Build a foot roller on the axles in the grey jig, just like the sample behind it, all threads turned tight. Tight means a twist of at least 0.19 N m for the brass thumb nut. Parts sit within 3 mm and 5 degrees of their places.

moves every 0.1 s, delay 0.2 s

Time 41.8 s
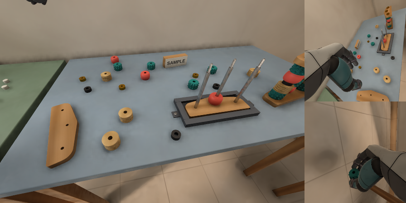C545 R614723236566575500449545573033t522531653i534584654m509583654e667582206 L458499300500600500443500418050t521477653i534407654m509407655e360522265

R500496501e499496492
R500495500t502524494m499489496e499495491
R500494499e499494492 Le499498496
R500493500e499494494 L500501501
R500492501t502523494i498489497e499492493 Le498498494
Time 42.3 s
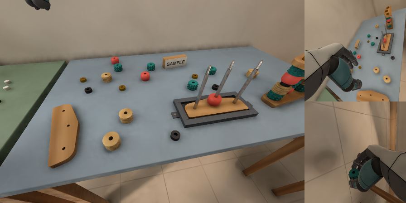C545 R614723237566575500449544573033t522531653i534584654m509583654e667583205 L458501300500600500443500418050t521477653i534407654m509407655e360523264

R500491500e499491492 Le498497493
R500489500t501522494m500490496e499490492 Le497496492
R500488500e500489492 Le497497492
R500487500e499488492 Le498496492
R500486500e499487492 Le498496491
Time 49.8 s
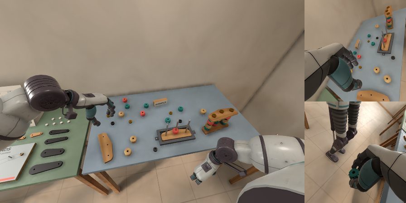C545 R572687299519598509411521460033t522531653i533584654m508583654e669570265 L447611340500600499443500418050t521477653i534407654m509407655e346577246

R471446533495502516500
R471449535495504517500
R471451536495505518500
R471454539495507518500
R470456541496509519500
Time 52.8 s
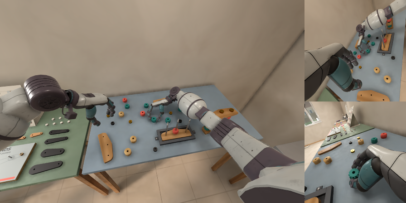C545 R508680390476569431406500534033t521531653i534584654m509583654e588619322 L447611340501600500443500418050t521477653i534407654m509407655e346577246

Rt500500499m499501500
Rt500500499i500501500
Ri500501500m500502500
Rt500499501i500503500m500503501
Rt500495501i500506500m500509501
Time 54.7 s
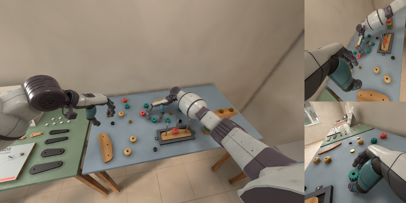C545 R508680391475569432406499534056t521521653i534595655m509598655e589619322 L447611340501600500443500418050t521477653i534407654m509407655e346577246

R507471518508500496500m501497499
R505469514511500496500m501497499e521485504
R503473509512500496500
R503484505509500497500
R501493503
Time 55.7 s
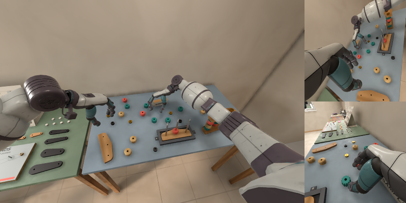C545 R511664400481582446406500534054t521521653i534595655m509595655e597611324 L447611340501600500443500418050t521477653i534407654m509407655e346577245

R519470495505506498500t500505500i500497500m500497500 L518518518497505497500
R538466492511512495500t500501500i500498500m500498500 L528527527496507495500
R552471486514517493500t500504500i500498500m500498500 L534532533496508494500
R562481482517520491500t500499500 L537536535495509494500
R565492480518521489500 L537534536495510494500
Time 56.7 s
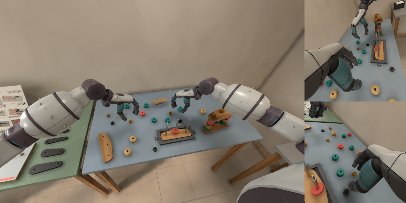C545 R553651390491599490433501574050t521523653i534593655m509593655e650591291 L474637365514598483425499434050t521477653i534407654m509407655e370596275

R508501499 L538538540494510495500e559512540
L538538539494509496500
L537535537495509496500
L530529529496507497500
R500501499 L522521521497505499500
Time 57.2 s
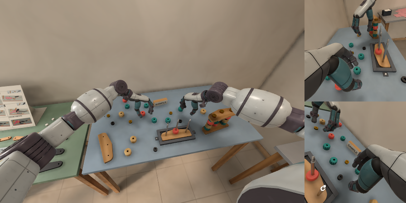C545 R564651387500600500442500582050t521523653i534593655m509593655e658582284 L495657385518593468414499449050t521477653i534407654m509407655e402603297

L511511512499503500500
L504504504
hold
hold
L502514495
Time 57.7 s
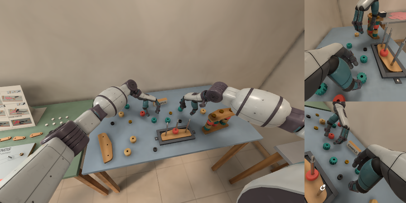C545 R564652387500600499442500582050t521523653i534593655m509593655e658582284 L506667394518590461410500457050t521477653i534407654m509407655e424603307

L505528490
L506532487
L505523490t500497500i500501500m500502500e501510494
L503513494t500493500i500505500m500506500e500504497
L501506497t500494500i500508500m500509500
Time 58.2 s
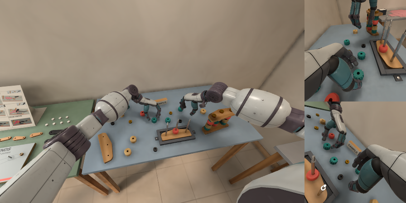C545 R564652387500600499442500582050t521523653i534593655m509593655e658582284 L507676390518590461410500457050t521477653i534407654m509407655e425607304

Lt500495500i500506500m500506500
Lt500496500i500505500m500506500
Lt500501500i500501500m500501500
Lt501490498i499505499m500506498
Lt502478494i499509498m499510496
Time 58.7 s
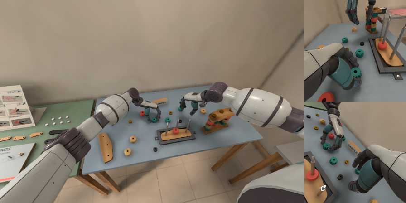C545 R564651387500600499442500582050t521523653i534593655m509593655e658582284 L508679389518590461410500457036t521471653i534414655m509415655e425608303

Lt503471492i499513497m499513495
Lt502474492
Lt502474492i498514496m500514495
Lt501476493
Lt501478494i498512497m500513496
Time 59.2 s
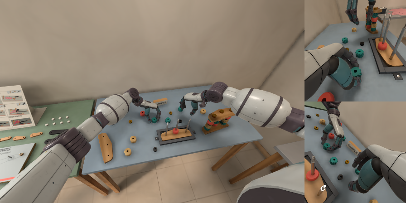C545 R564651387500600499442500582050t521523653i534593655m509593655e658582284 L508679389518590461410500457031t522467653i534416654m509416654e425609303

Lt501481495i499510498m499511497
R499500500500499500500 L500498500t500486497i499507499m499508498
R493503502498493502500 L500485500t500488497
R486508504496486505500 L501469498500499500500t500489498i499506499m500507498
R481511507494480506500 L503451494500497500500t500489498m500506498
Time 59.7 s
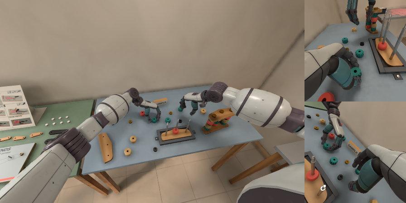C545 R564651387500600499442500581050t521523653i534593655m509593655e658582284 L508679389518590461410500457032t522468653i534416655m509416655e425608303

R477513508492477506500 L506441487500495500500e467486496
R473514509491473507500 L509434482500494499500e465483496
R469516509489471507500 L512434477499492499500t500487497e467484495
R467518509488470505500 L517443467499488499500
R467516510488470503500 L523452458499485499500
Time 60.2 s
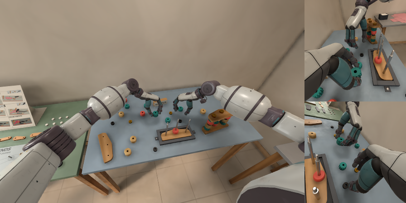C545 R553657390492599486416501554050t521523653i534593655m509593655e646594295 L511653384520591464413500451032t522469653i534416655m509417655e411602302

R470513509489472502500 L527468450499482499500
R474512507490476501500 L528484448499481499500
R479510505492481499500 L522501459499486499500
R483508505494485498500 L514510477499492499500t500488498
R491505504497491498500 L506511491499496499500
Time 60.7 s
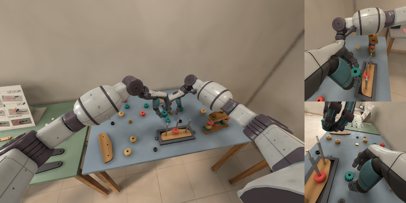C545 R538665393497593462400499506050t521523653i534593655m509593655e616606318 L523631362530591471430499428032t522469653i534416655m509417655e396601294

hold
hold
R501499499500500500500 Lt499489497i499505498
Lt499490497m501505498
R500503499 L500501500t499491498i499504499
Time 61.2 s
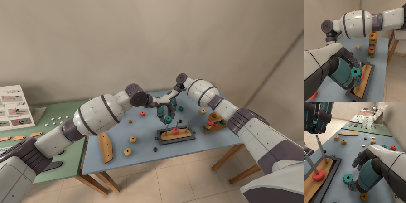C545 R533667395504590457400500491050t521523653i534593655m509593655e604605325 L526634356533590472436500423032t522469654i534416655m509417655e395605291

R500514494 L500504501t500488497i499505499m500506498
R501526488 L501506500t501482496i499508499m499509497
R502530486e504510491 L501507500t502480495i499509498m499510497
R502525488e504507492 L500506500
R501514493 L500507500i498509498
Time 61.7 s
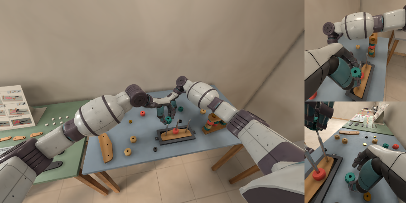C545 R533673392504590457400500491050t521523653i534593655m509593655e604608323 L527636356533590472436500423032t521469653i534416654m509416655e396606290

R500506497 L500507500t501482496i498508498
L500505500
Rm500501500 Lt501484496m500509497
Lm500508497
Lt501485496i499507498
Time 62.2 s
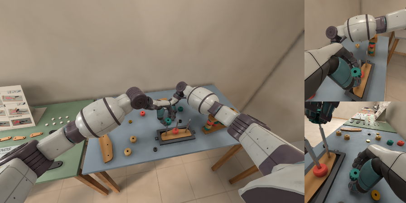C545 R534680389504590457400500491050t521523653i534593655m509592654e605610321 L527639356533590472436500423032t521469653i533416654m509417655e396608290

Rt500502500i500498500m500499500 L500502500t501486497
Rt500505500i500495500m500495500 L499514500
Rt500509500i500491500m500491500 L500527500t501483496e501508495
Rt500505500i500495500m500495500 L500535500t501482496i499508498m500508497
Rt500504500i500495500m500495500 L499538500t500481496
Rt500504499m500498499 L500540500t501481495i498511497
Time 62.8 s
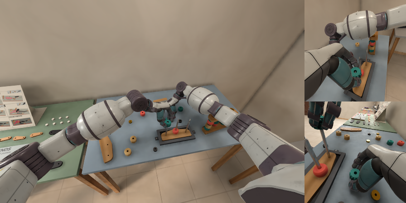C545 R534680389504590457400500491041t521527653i534588655m509589654e605610321 L527644356533590472436500423032t522469653i534416654m509418654e396609289

R500500501t501515496i499492498m499493498 L501536501t502487497i498511498
Rt502526493i498488497m499488496 L501536500t503493499i499507499m500501500
R500498500t503528491i498487496m499486495 L500536500
R500486500t503528492i498486496m499485495 L500531500t503495499i499506499m500500501
R501471500t502527492 L500523500t502496499i499504499
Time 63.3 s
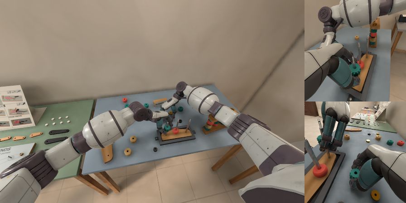C545 R534680389504590457400500491032t521532653i533583654m509585654e605610321 L527664356533590472436500423027t519466653i534415655m509422653e399617284

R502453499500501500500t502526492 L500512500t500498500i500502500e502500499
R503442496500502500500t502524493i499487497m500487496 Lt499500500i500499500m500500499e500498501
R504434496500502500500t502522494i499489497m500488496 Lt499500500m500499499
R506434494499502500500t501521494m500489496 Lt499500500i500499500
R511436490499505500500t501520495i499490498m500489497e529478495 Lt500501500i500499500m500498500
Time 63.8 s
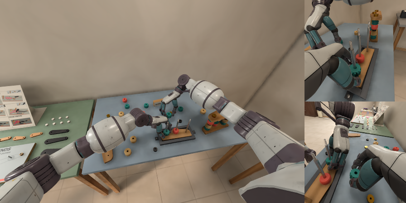C545 R534661388504591458400501492031t522532653i533583654m508585654e612604321 L527674356533590472436500423029t520468653i534414655m509422654e401619282

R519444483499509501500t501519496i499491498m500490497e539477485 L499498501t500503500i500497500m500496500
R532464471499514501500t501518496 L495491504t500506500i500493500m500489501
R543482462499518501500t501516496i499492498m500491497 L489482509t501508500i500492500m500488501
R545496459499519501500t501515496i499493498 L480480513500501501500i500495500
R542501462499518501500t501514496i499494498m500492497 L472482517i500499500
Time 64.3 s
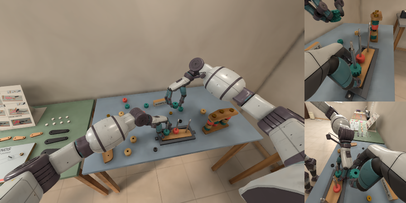C545 R543631380498591458400501505032t521532653i534583655m509585654e632593313 L526673357533590472436500423037t520470653i534410655m509416653e400619282

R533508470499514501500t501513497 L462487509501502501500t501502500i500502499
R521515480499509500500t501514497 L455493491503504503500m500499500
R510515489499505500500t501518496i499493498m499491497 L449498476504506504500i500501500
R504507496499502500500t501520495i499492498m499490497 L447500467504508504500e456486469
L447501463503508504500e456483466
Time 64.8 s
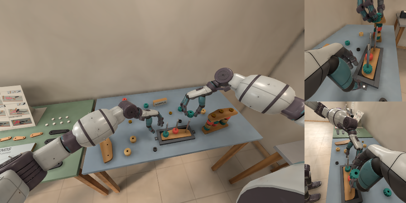C545 R560633363487591460405500533032t521531653i534582654m509585654e657578288 L509665360530592474433500425049t521477653i534407654m509407654e389612280

L447501462504508505500e458483463
L448502463504508505500e461482461
L450502463503508504500e464481461
Rt501513497i499495499m500493498 L456502468503507503500
L466503475502506503500
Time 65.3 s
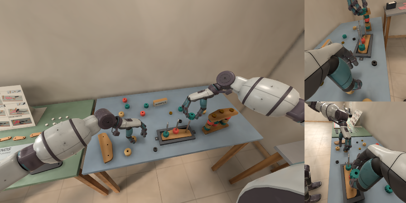C545 R562635362486590460406500534031t521532653i534582654m509585654e659577286 L480665342519596479424500435050t521477653i534407655m509407654e366604261

L480502485501504502500
R500500501 L492500494
hold
hold
hold
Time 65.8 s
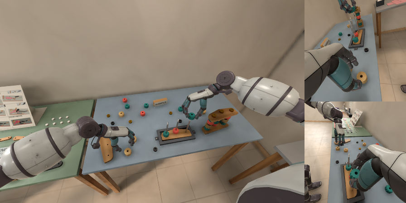C545 R562635362486590460406501534032t521532653i534582654m509585654e659577287 L465666331513597482419500442050t521477653i534407655m509407654e356598248

R500503499e501496500 L502515498
R500505498e502497499 L504529495
R500506499 L505533493
R500507499 L503527495
R500506500 L502514498
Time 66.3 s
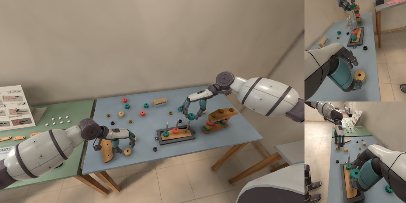C545 R562636362486590460406501534032t521532653i534582654m509585654e659577287 L466672330513597481418500442050t521477653i534407655m509407654e358600248

R500508500
hold
hold
hold
R500514500 Lt500497500i500504500m500503500
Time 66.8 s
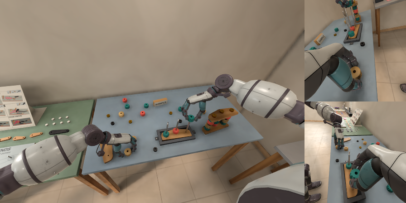C545 R562639361486590460406501534032t521532653i534582654m509585654e659578286 L467679329513597481419500442050t521477653i534407655m509407654e359604247

R500529500 Lt500493500i500508500m500506500
R500536499m500492497 Lt500490500i500506500m500509500
R500536500 L500500501t500496500i500506500m500504500
R500536500 Lt500497500i500505500m500504500
R500536500t500514497i499494498 Lt500497499i499503499m500502499
